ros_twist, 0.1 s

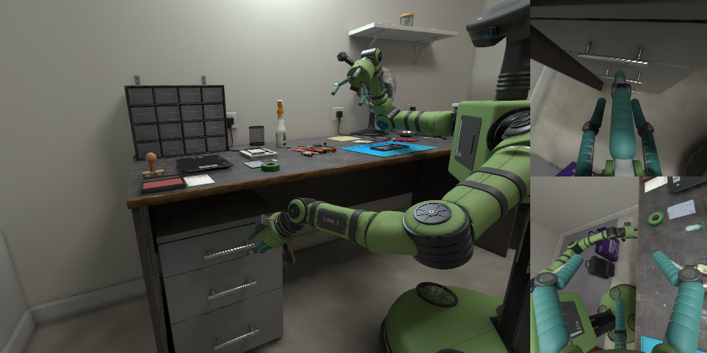R 449 -111 508, 27 79 -55, 94 -34 -3, 102. L 673 225 72, 70 -24 -67, -18 -97 15, 49. Camera 385 865 483, 35 -90 -27, -94 -35 -3

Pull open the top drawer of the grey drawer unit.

right_twist: {linear: {x: 0.000, y: 0.000, z: 0.000}, angular: {x: 0.00, y: 0.00, z: 0.00}}
right_gripper: {position: 0.102}
left_twist: {linear: {x: 0.114, y: -0.070, z: -0.076}, angular: {x: 0.09, y: -0.09, z: -0.03}}
left_gripper: {position: 0.042}
